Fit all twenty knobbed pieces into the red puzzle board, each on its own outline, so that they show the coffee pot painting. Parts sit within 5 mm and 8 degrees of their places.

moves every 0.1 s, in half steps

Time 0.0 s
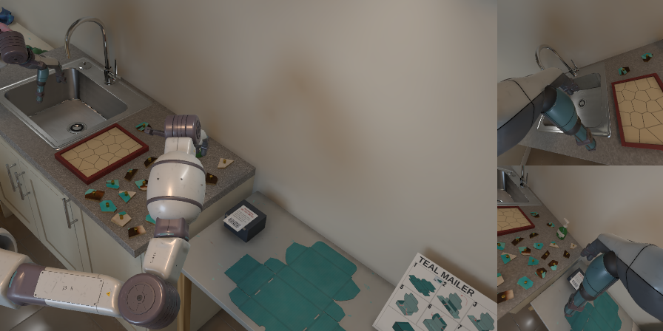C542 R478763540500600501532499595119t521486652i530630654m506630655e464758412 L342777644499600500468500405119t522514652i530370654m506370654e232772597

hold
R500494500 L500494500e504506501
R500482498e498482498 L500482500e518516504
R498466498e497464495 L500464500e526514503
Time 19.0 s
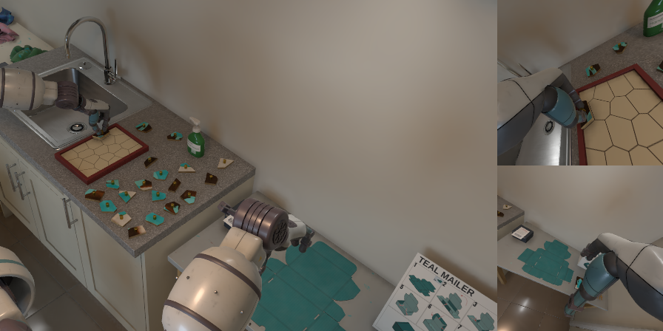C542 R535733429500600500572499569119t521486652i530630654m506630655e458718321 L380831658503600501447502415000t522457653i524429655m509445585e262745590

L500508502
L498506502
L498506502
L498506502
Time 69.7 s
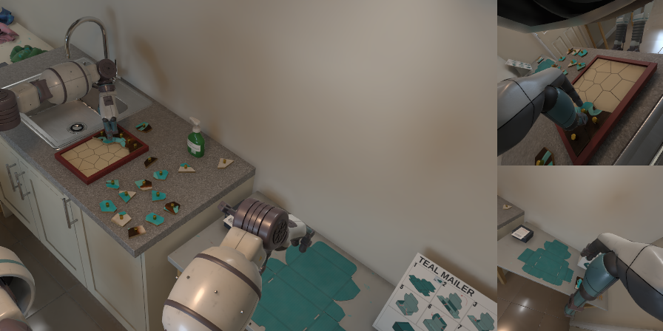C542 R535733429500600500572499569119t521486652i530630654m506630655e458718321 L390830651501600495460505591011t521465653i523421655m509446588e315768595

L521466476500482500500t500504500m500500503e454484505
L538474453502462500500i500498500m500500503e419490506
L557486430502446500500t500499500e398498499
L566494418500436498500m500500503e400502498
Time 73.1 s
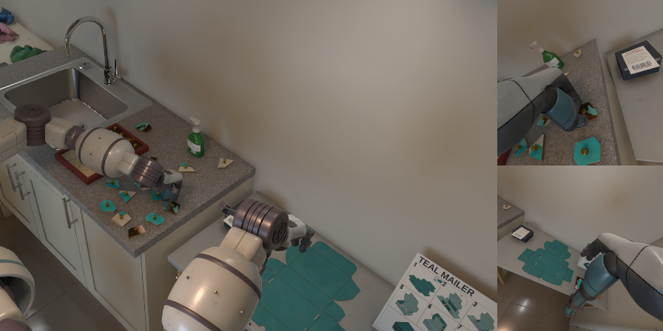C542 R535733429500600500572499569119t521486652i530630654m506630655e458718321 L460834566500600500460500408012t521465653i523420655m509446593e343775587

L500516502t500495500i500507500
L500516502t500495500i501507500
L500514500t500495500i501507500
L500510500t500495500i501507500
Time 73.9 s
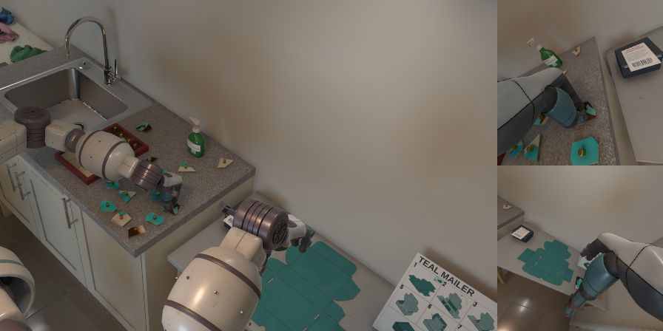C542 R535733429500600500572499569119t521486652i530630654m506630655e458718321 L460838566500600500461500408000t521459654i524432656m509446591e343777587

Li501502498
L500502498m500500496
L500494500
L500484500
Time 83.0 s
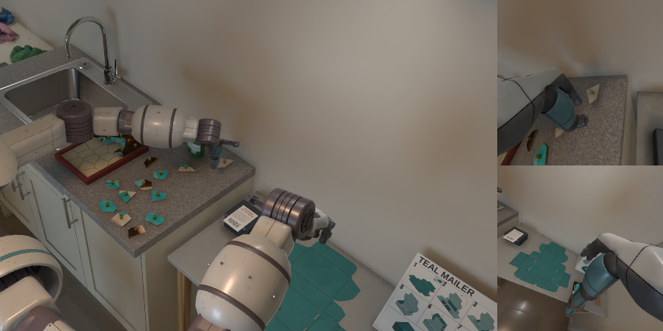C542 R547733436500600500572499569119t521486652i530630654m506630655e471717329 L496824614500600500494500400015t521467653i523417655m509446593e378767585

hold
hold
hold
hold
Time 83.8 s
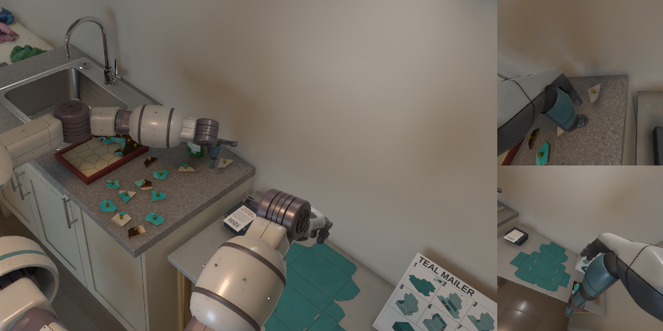C542 R547733436501600500572499569119t521486652i530630654m506630655e470718328 L495824614500600500494500400015t521467653i523417655m509446593e378767585

L513504517500496500500
L520500531500490500500
L524498542500486500500
L527498548500486500500
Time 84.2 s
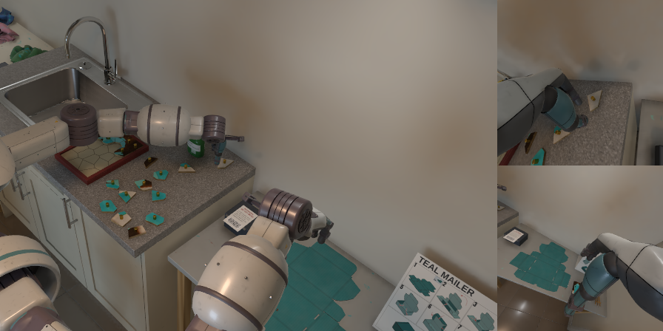C542 R548733437501600500572499569119t521486652i530630654m506630655e470718328 L500824621500600500502500400015t521467653i523417655m509446593e384767581

L529502549500486498500
L529512547502486498500
L524524542502488498500
L515528528502492498500
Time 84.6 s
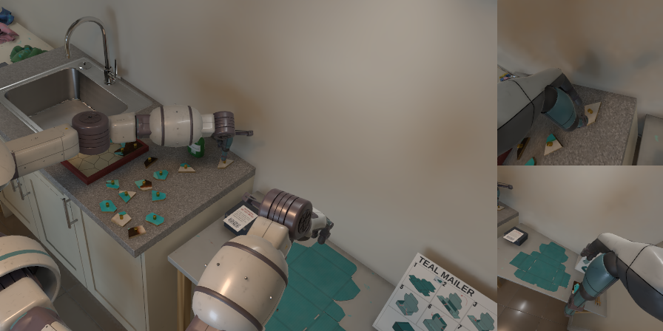C542 R548734437500600500572500569119t521486652i530630654m506630655e470718328 L506827630500600499511499401015t521467653i523417655m509446593e395767572

L505526513
L503518505502498500500
L500510502
L500504500
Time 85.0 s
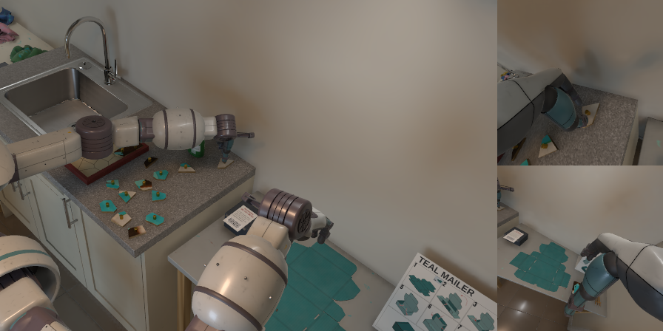C542 R548733437501600500572499569119t521486652i530630654m506630655e470718328 L506830631500600500512500401015t521467653i523417655m509446593e399768568

hold
hold
hold
hold
L504516501t500496500i500505500
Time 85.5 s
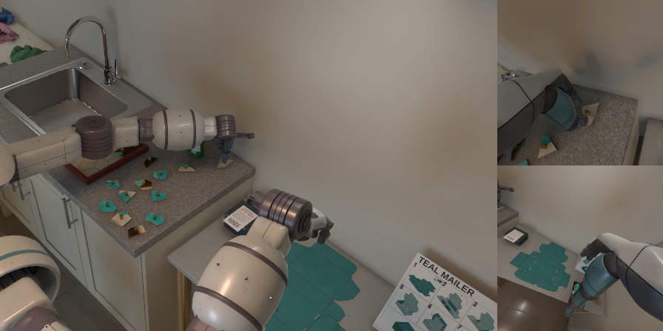C542 R548733437500600500572499569119t521486652i530630654m506630655e470718328 L506831631500600500512500401014t521467653i523417655m509446593e398769568

L506532501t500494500i501506500
L504536499500502500500i501506500
L502524500t500495500i501506500
L500514502t500495500i501506500
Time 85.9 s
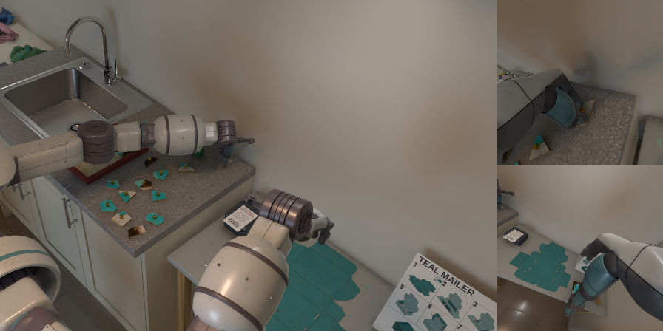C542 R548734437500600500572499569119t521486652i530630654m506630655e470718328 L507837631500600500512500401004t522460654i524425655m509446593e400772566

L500508500t500495500i501506500
Lt500495500i501506500
L502508498500500502500t500500499i501507500
Lt500497499i500505498m500500499
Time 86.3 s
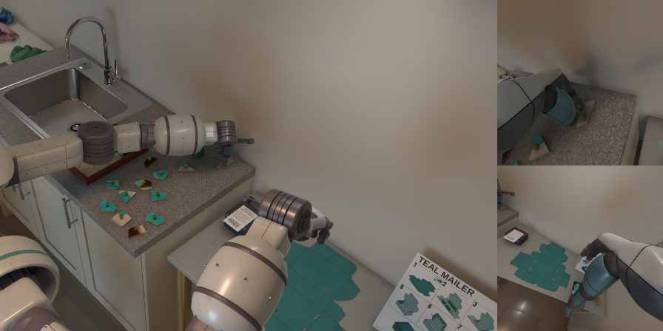C542 R547733437501600500572499569119t521486652i530630654m506630655e470718328 L507837631500600501512501401000t522458654i525430656m509446593e401772565

Lt500495499m500500497
L500508498t500495499m500501496
L500506498m500500496
L500500498m500500497
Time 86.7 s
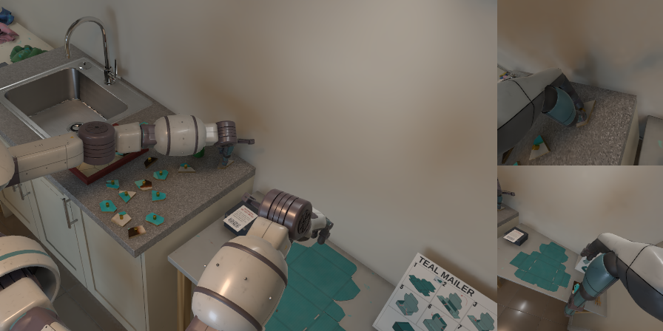C542 R547733437500600500572499569119t521486652i530630654m506630655e470718328 L507837631500600501512501401000t521457653i524428655m509446588e401772565

L500488498m500499497e493486507
L496466497500504500500
L490444498500512500500
L477446493498528500500
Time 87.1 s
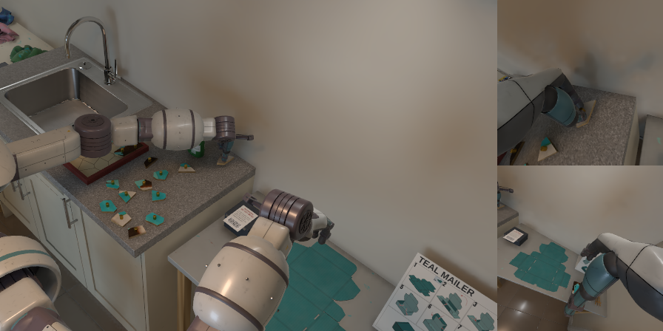C542 R548733437500600500572499569119t521486652i530630654m506630655e470718328 L506830631500600501505501400000t521457653i524428655m509445586e397768570

L466456487498542500500
L455470482498552500500e384492586
L447484479498560500500e375496580
L443496478498566500500e373502570
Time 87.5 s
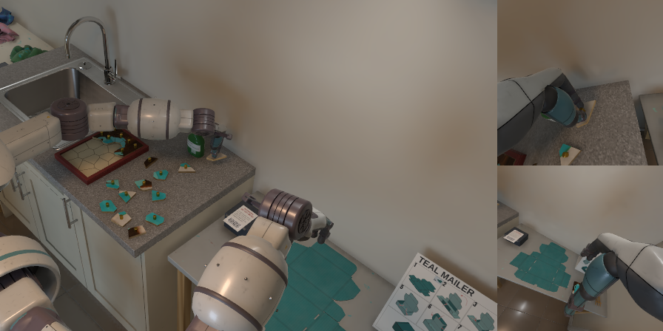C542 R548733437500600501572499569119t521486652i530630654m506630655e470718328 L496824627500600502467501406000t521457653i524428655m509445586e375767587

L442500476496568499500e376506558
L439498477496568499500e384506548
L435500478496570499500e386506540
L433500478498570500500e389506532
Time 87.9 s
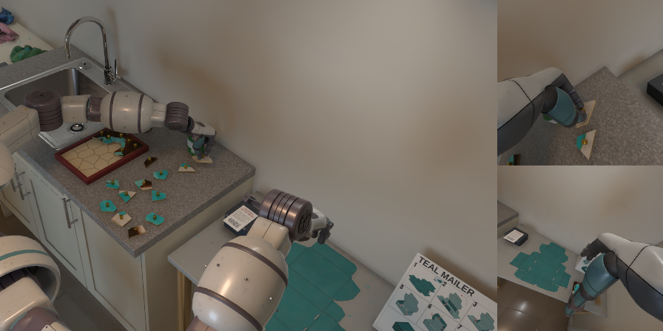C542 R548733437500600501572499569119t521486652i530630654m506630655e470718328 L483824622500600501426501433000t521457653i524428655m509445586e350767598

L429502479498568500500e395506525
L424500480496568499500e402504519
L422496482496568499500e407504514
R500500500 L418498483496568499500e414508509
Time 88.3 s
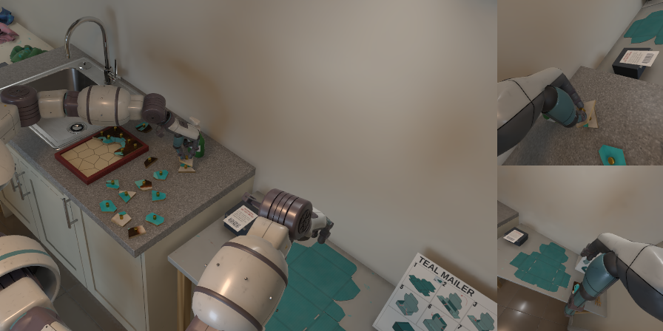C542 R548733437500600501572499569119t521486652i530630654m506630655e470718328 L468824618500600501403500476000t521457653i524428655m509445586e330768602

L413504484496568499500e421512506
L411500486498568500500
L407502485498568502500
L405500486498570502500
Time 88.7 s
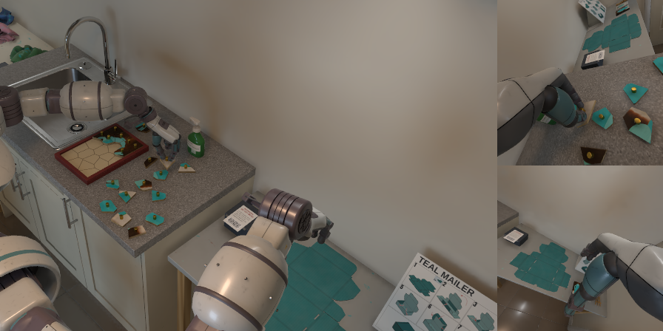C542 R548733437500600501572499569119t521486652i530630654m506630655e470718328 L449824614500600501403500524000t521457653i524428655m509445586e314770603

L402500488496570501500
L403500486496568501500e460506496
L403502486497568504500e468500497
L403502486497568504500e474500497
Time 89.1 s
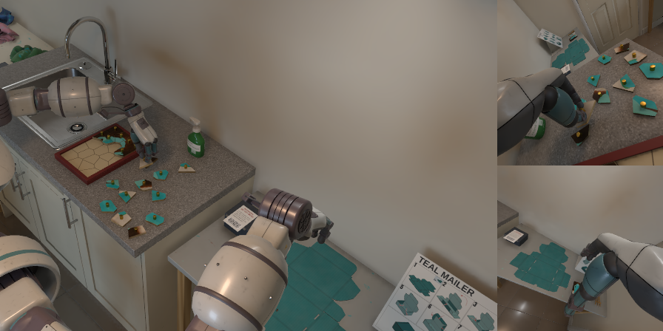C542 R548733437500600500572499569119t521486652i530630654m506630655e470718328 L428824611501600501426500567000t521457653i524428655m509445586e304772602

L405504486497570504500e480502498
L407498487500570502500e482498498
L407502485499568504500e484498499
L408498483499568504500e484494499
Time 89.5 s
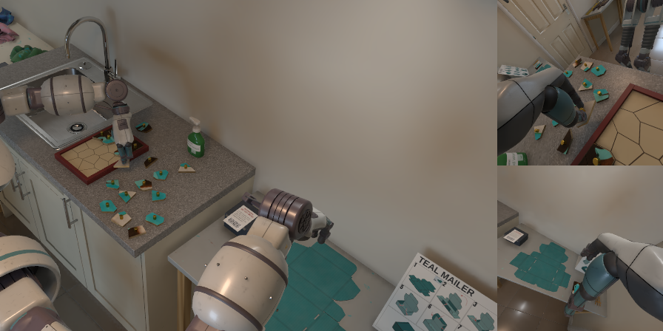C542 R548733437500600500572499569119t521486652i530630654m506630655e470718328 L409824609501600501467500594000t521457653i524428655m509445586e299772602

L408500483497568504500e484494499
L410500481499570504500e482494498
L412502482499570504500e480492498
L418504481499564504500
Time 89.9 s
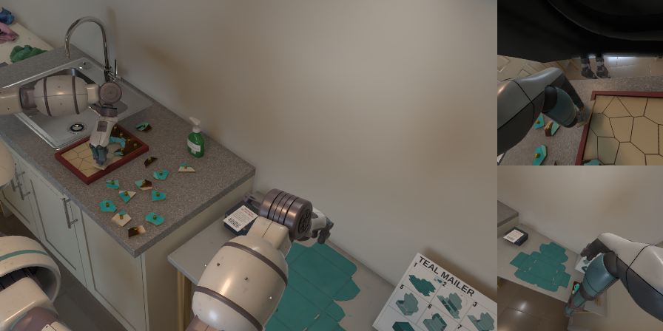C542 R548733437500600500572499569119t521486652i530630654m506630655e470718329 L390825605501600500516500599000t521457653i524428655m509445586e293770601

L430506484499554504500
L445510489499542504500
L467516493499526504500
L484518497500514502500
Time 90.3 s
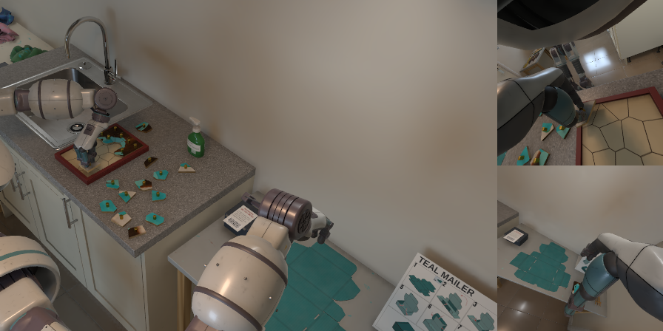C542 R547733437500600500572499569119t521486652i530630654m506630655e470718329 L380827603500600500540500592000t521457653i524428655m509445586e289770600

L494514499
L498508500
L500502500500500502500
hold
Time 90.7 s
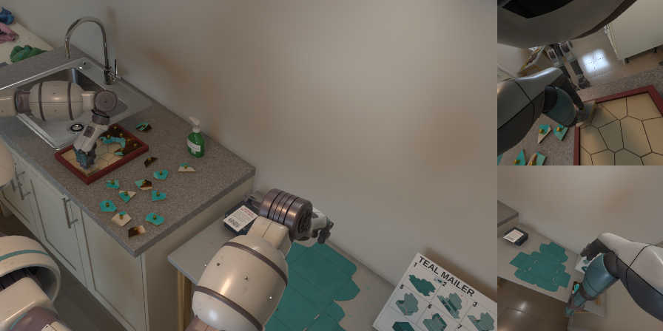C542 R548733437500600500572499569119t521486652i530630654m506630655e470718329 L380828603499600500542500591000t521457653i524428655m509445586e289771600

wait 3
L500502500
L502502500
L502504500498502500500
L502508500
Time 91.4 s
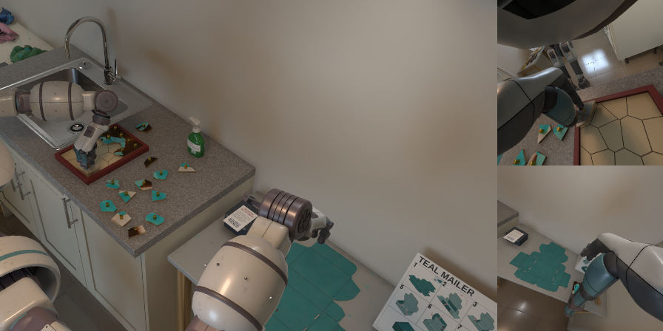C542 R548733437500600500572499569119t521486652i530630654m506630655e470718329 L380829603499600500542501591000t521457653i524428655m509445586e289771600

L502512500
L500512500
L500510500
L498510500
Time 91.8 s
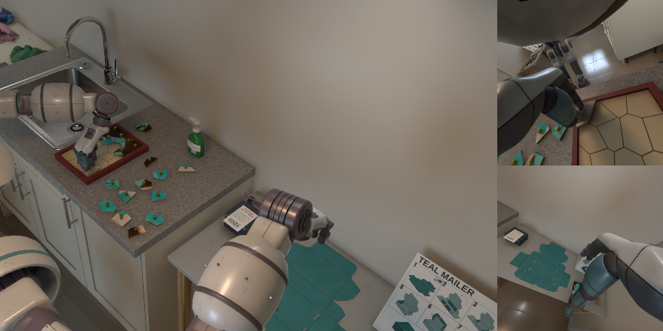C542 R548733437500600500572499569119t521486652i530630654m506630655e470718329 L380831603499600499542501591000t521457653i524428655m509445586e290772600

L498508498
L499508496
L501506496
L500504498
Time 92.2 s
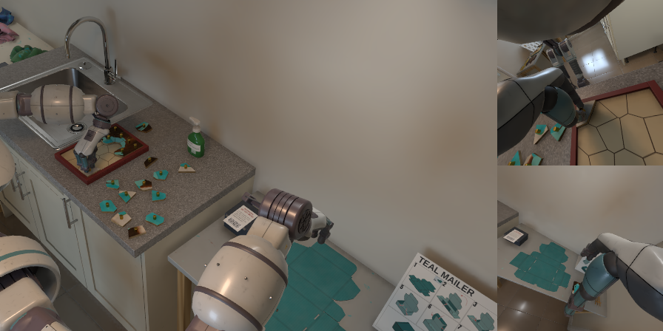C542 R548733437500600500572499569119t521486652i530630654m506630655e470718329 L380833602499600499542501591000t521457653i524428655m509445586e289773600

L500502500
L500502500
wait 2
Lt500498499i500502499
Lt500499500i500499500
Lt500501500
L500502500i500499500
Lt500502500i500499500
Lt500502500i500498500
L500494500t500506500i499494500
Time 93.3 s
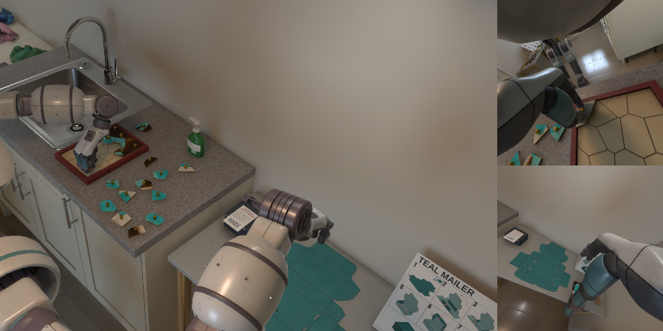C542 R548733437500600500572499569119t521486652i530630654m506630655e470718329 L380833602499600499542501591002t521459653i524427655m509445586e289773600

L500486502t500510500i498489500m500500503
L503470507500490500500
L507462514500478500500t500503500i499495500
L514470530500460500500i500499500m500500503e492482500
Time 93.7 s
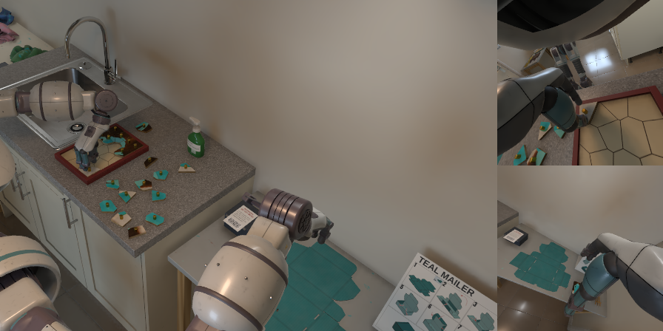C542 R548733437500600500572499569119t521486652i530630654m506630655e470718329 L381828603499600499536501593016t521467653i523417655m509445589e289771600

L518484541500444500500
L521494547500434500500i500501500m500500503
L522500550500432500500
L522500550500432498500
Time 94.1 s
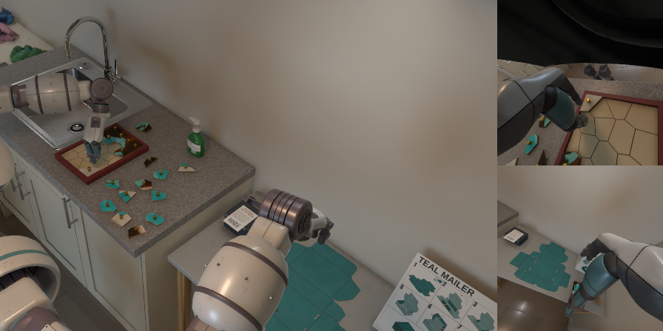C542 R548733437500600500572499569119t521486652i530630654m506630655e470718328 L385826612498600499492501600014t521466653i523418655m509446592e286770600

L523500548500432498500e473490494
L521500547500432498500
L521500547502432498500
L521500547502432498500
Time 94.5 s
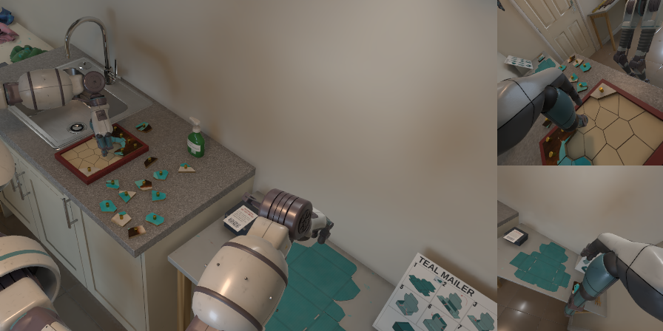C542 R548733437500600500572499569119t521486652i530630654m506630655e470718328 L390825622499600498446501584014t521466653i523418655m509445592e281769598

L521500547502432498500
L521500547500432498500
L523500548502432498500e473488492
L523500548502432498500e473486492
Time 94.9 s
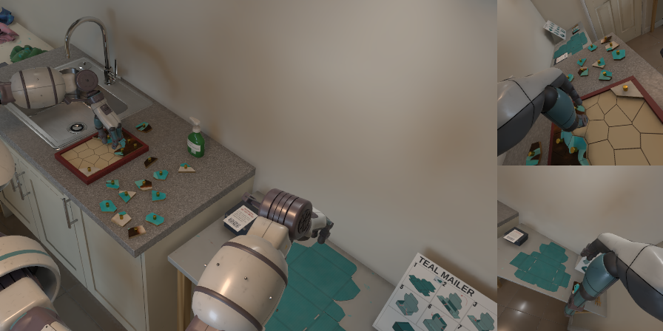C542 R548733437500600500572499569119t521486652i530630654m506630655e470718328 L395826632499600498413500549014t521466653i523418655m509445592e276768597

L523500546503432496500e475488493
L523502546503432496500e479490494
L523498548502432498500
L523498548502432498500
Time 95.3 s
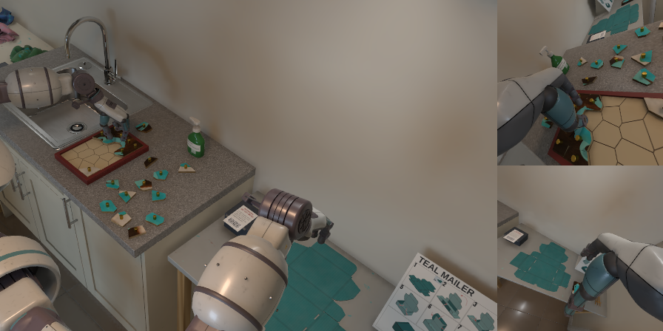C542 R548733437500600500572499569119t521486652i530630654m506630655e470718329 L399825642500600498400500502014t521466653i523418655m509445592e273765596

L523502546502432498500
L523500546502432498500
L523500546502432498500
L523500546502434500500
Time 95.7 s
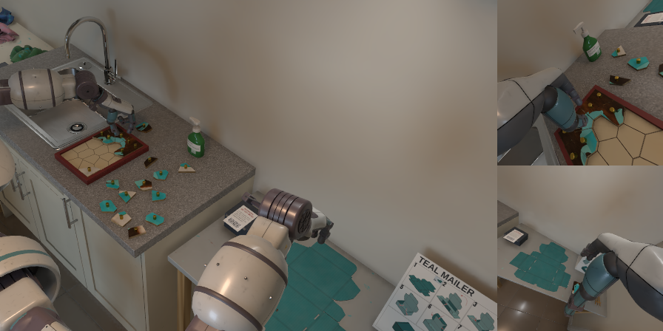C542 R548733437501600500572499569119t521486652i530630654m506630655e470718329 L404825652501600498411500454014t521466653i523418655m509445592e275765597

L523502546502434500500e536500512
L525500546504432501500e546498514
L525500546504432501500e556502516
L525502546504432501500e564510515
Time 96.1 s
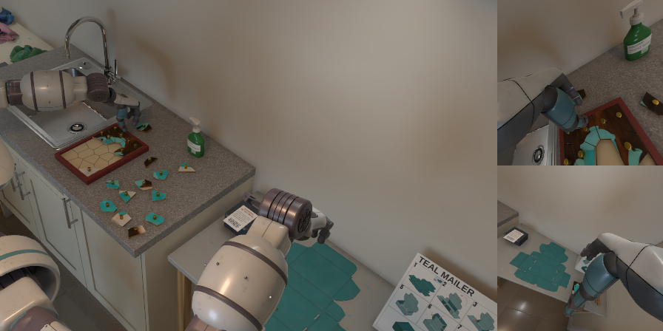C542 R548733437501600500572499569119t521486652i530630654m506630655e470717328 L409825661501600498443499418014t521466653i523418655m509445592e285765600

L523504546502432502500e574510515
L525500548502432502500e585506515
L525502548502432502500e593506513
L525504546504432503500e600508510
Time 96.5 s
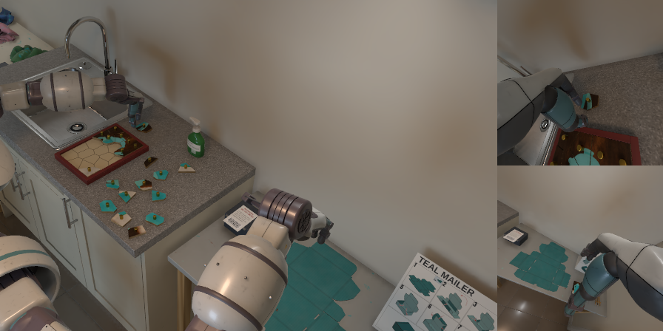C542 R548733437500600500572500569119t521486652i530630654m506630655e470718329 L414826671502600498488499401014t521466653i523418655m509445592e301767603

L524508544504434503500e603510505
L521518539502442502500e598512502
L516522532502452502500e586510497
L510528520502468502500
